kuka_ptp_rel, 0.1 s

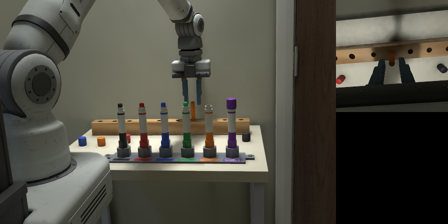R joints 23 42 87 0 51 -23, 617 -239 103, 0 0 -100, -1 -100 0, 27. Torso joints 536. Base. Camera -590 -374 353, 96 17 -23, 16 -99 -5

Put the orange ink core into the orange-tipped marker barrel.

PTP_REL {A1 0.00, A2 -0.04, A3 0.00, A4 0.00, A5 0.05, A6 0.01}
GRIP(8.8)
